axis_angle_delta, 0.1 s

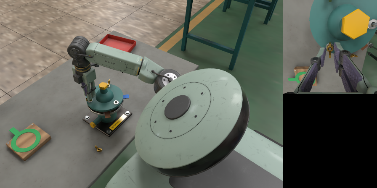R 702 -132 197, 0 0 -100, -99 -10 0, 20. Base. Camera -16 302 1004, 48 -52 -71, -74 -67 0

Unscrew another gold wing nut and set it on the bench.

position: 0.0 0.0 -0.9; rotation: -0.32 -0.86 0.40 0.3
base: 0.0 0.0 0.0
